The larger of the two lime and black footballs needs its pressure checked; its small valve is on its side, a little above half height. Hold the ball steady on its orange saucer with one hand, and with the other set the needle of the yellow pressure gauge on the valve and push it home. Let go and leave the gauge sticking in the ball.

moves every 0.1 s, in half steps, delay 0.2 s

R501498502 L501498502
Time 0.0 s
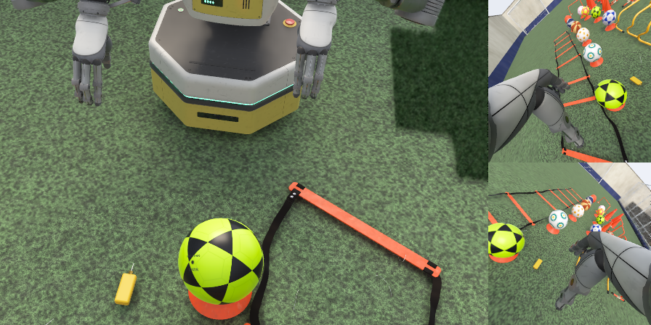C550 R433709486500600500484500401104t509490633i525612635m507613635r489613631e376699564 L543691477500600500515500599104t509510633i525388635m506387635r489387631e619683536

hold
Rr500489501
Rr499455493
Ri501500500r499438468
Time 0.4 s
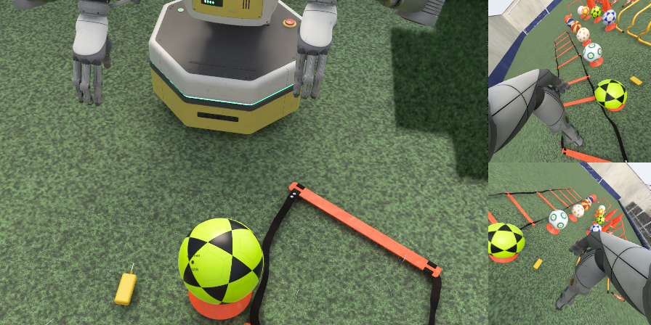C550 R433709487500600500484500401104t509490633i525612635m507613635r489613631e376699564 L544691477500600500515500599104t509510633i525388635m506387635r489387631e619683536

Rr500449443
Rr500478451
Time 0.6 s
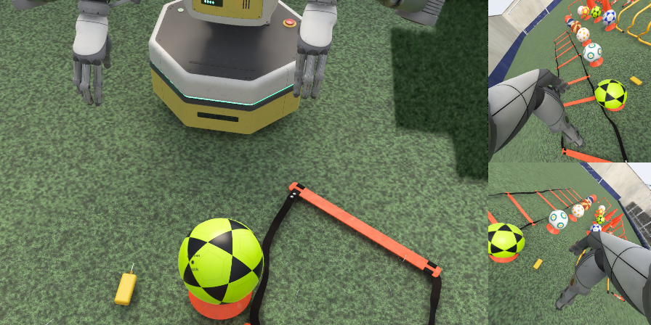C550 R433709487500600500484500401104t509490633i525612635m507613635r488579628e376699564 L544691477500600500515500599104t509510633i525388635m506387635r489387631e619683536

hold
Rr501501493
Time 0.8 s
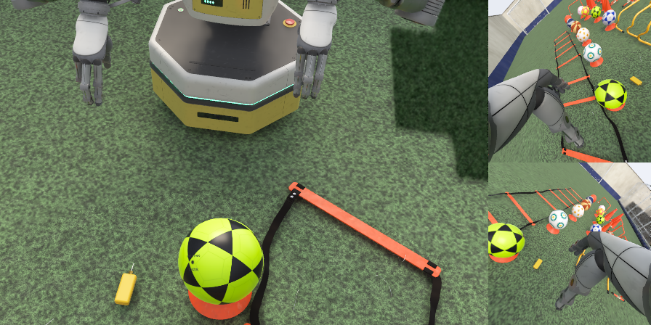C550 R433709487500600500484500401104t509490633i526612635m507613635r488543585e376699564 L543691477500600500515500599104t509510633i525388635m506387635r489387631e619683536

Lm500498500r500501500
Lr500505500
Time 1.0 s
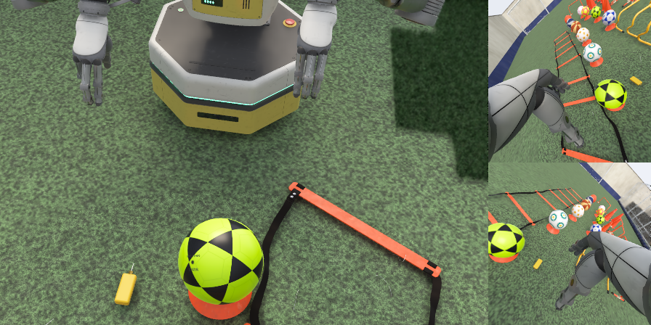C550 R433709487500600500484500401104t509490633i526612635m507613635r488543572e376699564 L543691477500600500515500599104t509510633i525388635m506387635r489387631e619683536

hold
hold
hold
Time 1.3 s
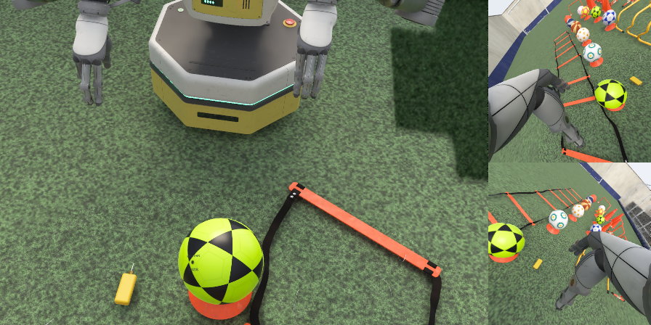C550 R433709487500600500484500401104t509490633i526612635m507613635r489544571e376699564 L543691477500600500515500599104t509510633i525388635m507386635r489389631e619683536

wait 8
L499496503
hold
hold
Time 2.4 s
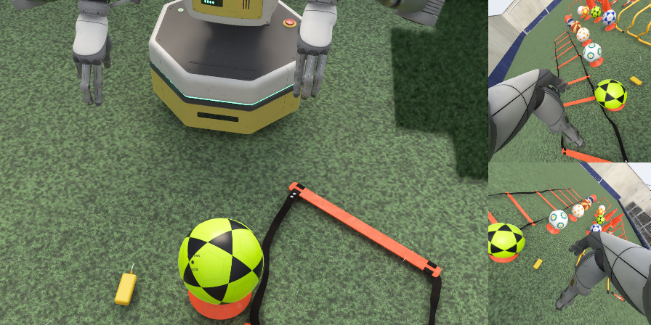C550 R433709487500600500484500401104t509490633i526612635m507613635r489544571e376699564 L543691477500600500515500599104t509510633i525388635m507386635r489392631e619683536

hold
R500500500 L500500500
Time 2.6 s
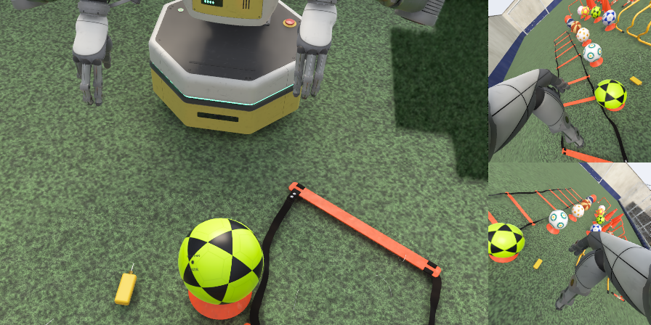C550 R433709487500600500484500401104t509490633i526612635m507613635r489544571e376699564 L543691477500600500515500599104t509510633i525388635m507386635r489392631e619682536

R500510500e502514499 L501510502e499514498
R500526500e502530499 L501526502e499530498
R499542503e500544500 L500542500e499544498
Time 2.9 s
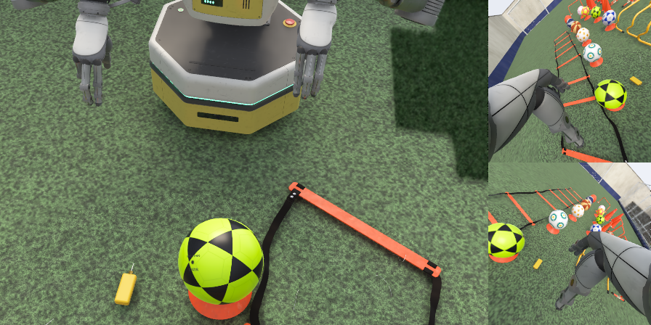C550 R433710486500600500484500401104t509490633i526612635m507613635r489544571e376699564 L543691477500600500515500599104t509510633i525388635m507386635r489392631e619683536

R499548503e500550500 L498548501e499548498
R501546502e500548500 L499546503e499548498
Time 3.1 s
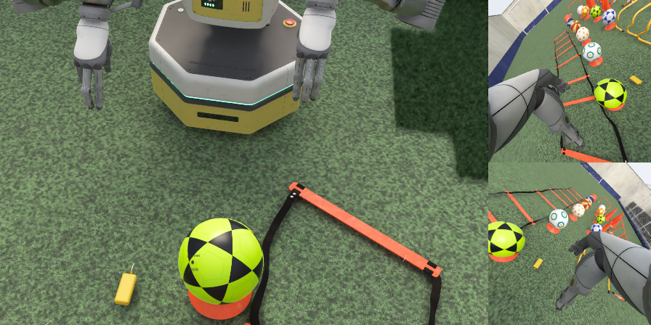C550 R433714486500600500484500401104t509490633i526612635m507613635r489544571e376702564 L543695477500600500515500599104t509510633i525388635m507386635r489392631e619685536

R500538500e501542497 L501538502e497544499
R500522500e503532496 L501522502e496532497
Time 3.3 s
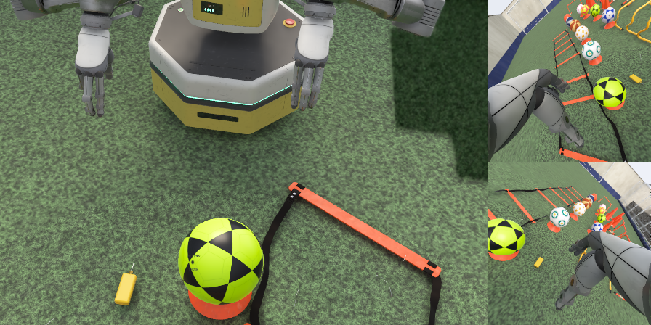C550 R433719487500600500484500401104t509490633i526612635m507613635r489544571e376707564 L543701477500600500515500599104t509510633i525388635m507386635r489392631e619690536

hold
hold
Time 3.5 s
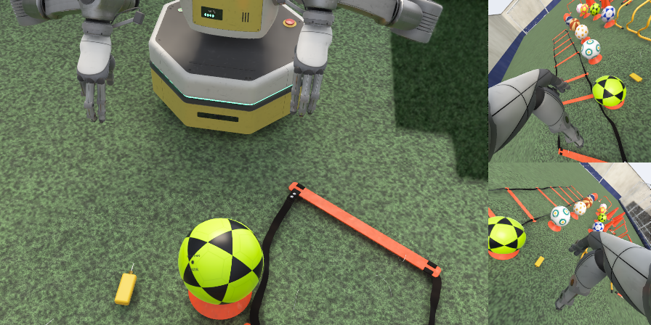C550 R433723486500600500484500401104t509490633i526612635m507613635r489544571e376711564 L543705477500600500515500599104t509510633i525388635m507386635r489392631e619695536

hold
hold
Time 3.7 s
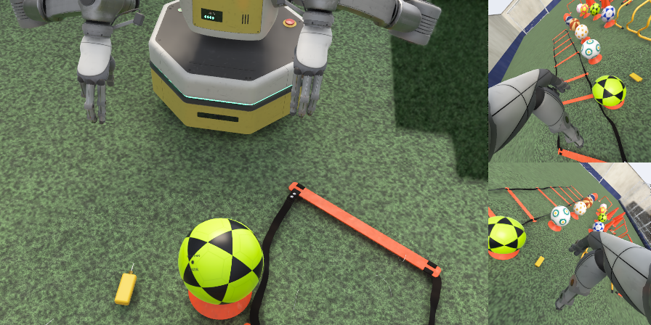C550 R433723486500600500484500401104t509490633i526612635m507613635r489544571e376713564 L543705477500600500515500599104t509510633i525388635m507386635r489392631e619697536

L500500500
R502504499498498501500t501505501i500496501m500497500 L499502498
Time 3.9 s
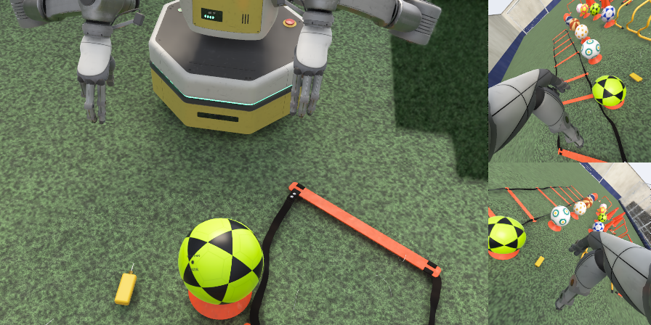C550 R433723486500600500484500401104t509490633i526612635m507613635r489544571e376713564 L543705477500600500515500599104t509510633i525388635m507386635r489392631e619696536

R505516496497494504500t501508501i500493501m500493500 L496510495499498503500
R507534488497488508500t502510500i500491500m500491500 L493522490498496505500
R509554478495480512500t502510500i500491499m500490500 L490536485498492510500
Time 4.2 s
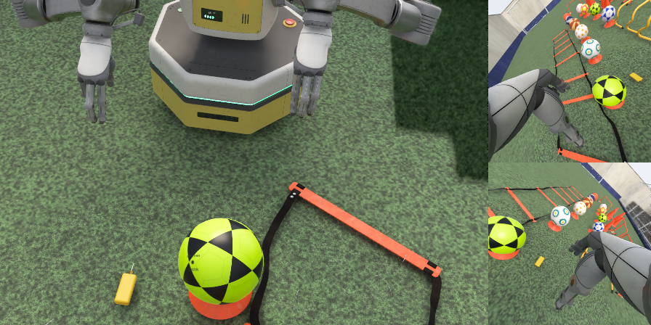C550 R433724486500600500485500401104t509491633i526611635m507612635r489544571e376713564 L543705477500600500515500599104t509510633i525388635m507386635r489392631e619697535

R512572470492474515500t501509500i500491499m500490500 L487550478499490512500
R513584467490470516500t501504500i500497500m500495500 L482562473496488515500
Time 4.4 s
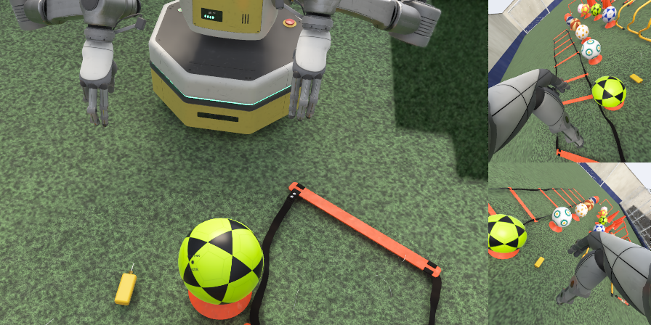C550 R433727485497600499489498401090t510498634i526604636m506606635r489544571e376715564 L542707476498600500514501599104t509510633i525388635m507386635r489392631e619698535

R512588465490468516500t500503500i500497500m500495500 L481570469495486518500
R509588464490468516500t500501500m501500500r500500499 L481572469495486518500
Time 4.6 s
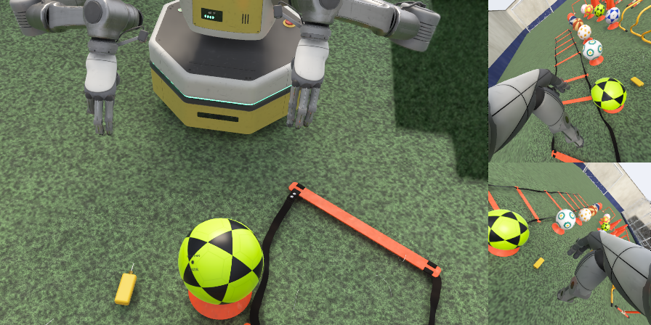C550 R434734482492600496498495400078t511504634i526598635m506599635r489544571e376719563 L541713473494600499510501599104t509510633i525388635m507386635r489392631e619702534

R508592463490468516500i500499500m500499500r501500500 L481572469495486518500
R506594462490468516500i500499500m500499500e505552502 L481572469494486521500
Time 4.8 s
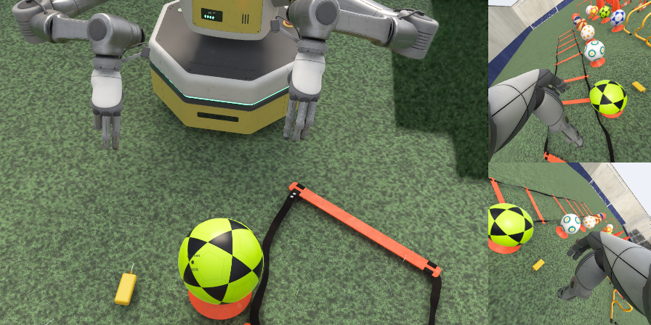C550 R435744478487599491510492401074t511506634i526597635m506597635r489544571e376725563 L539720470488599497505504600104t509510633i525388635m507386635r489392631e620707534

R504594462490468516500e503546505 L481572469494484521500e498558496
R506594462490468516500 L481572469494484521500e496556495
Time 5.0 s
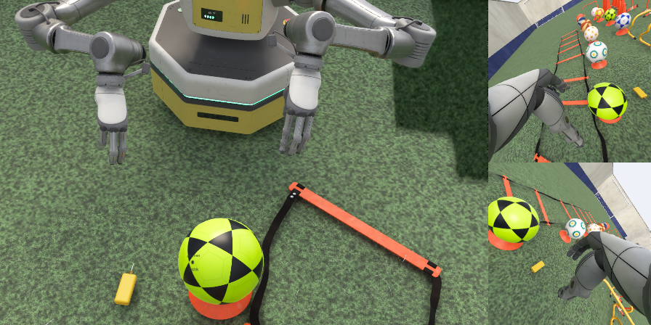C550 R436753473482597486523490403073t511507634i526595635m507596635r489544571e377731563 L536728466482598495500505600104t509510633i525388635m507386635r489392631e620713533

R504592462490468516500r499500500 L481570469494484521500
R501596462490466516500 L481574469494484521500
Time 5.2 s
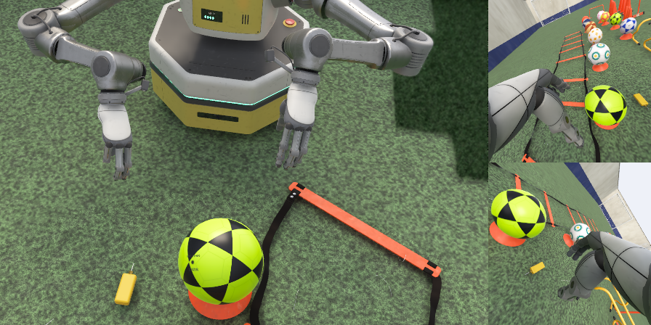C550 R437764469478596481534489407072t511507634i526595635m507595635r490544571e377735564 L534736463475596492494507600104t509510633i525388635m507386635r489392631e620719533

R500594464490468516500 L481572469493484521500
R500596464490468516500 L480574472493484521500
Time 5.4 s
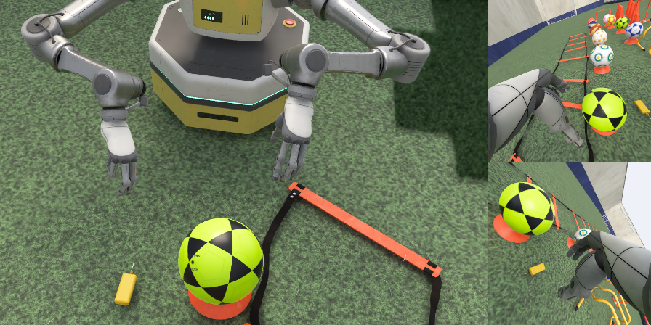C550 R437773465475593475546489412072t511507634i526595635m507595635r490544571e379740564 L532743459468594489487508599104t509510633i525388635m507386635r489392631e619725532

R502596463488468517500 L481574471493484521500
R499596465487468515500 L481572471493484521500
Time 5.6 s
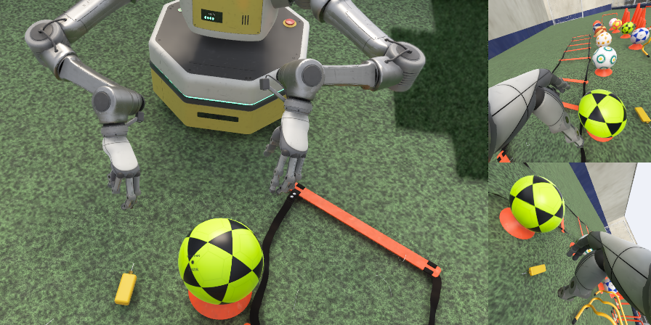C550 R437783460472591469557489418072t511507634i526595635m507595635r489544571e380745564 L529751456462591485481509598104t509510633i525388635m507386635r489392631e618733532

R500594464487468515500 L481574471493482521500e478574509
R499594465488470517500 L480574472493482521500
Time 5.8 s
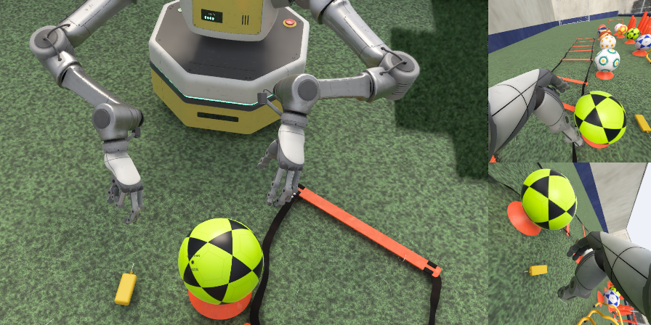C550 R437794456471588462566490426072t511507634i526595635m507595635r489544571e382750563 L527759452456588480475509596104t509510633i525388635m507386635r489392631e616741533

R499592467486470518500 L480572472494484521500
R500594469486470516500 L482570473494486521500
